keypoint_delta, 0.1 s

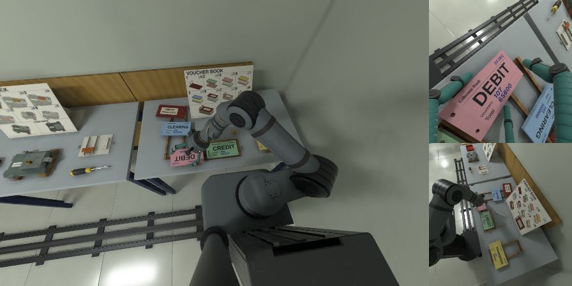R -180 765 327, -60 80 -8, -79 -61 -12, 128. Base. Camera 807, 0 88 47, 100 0 0

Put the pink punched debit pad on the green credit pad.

R502500500483487497518513503
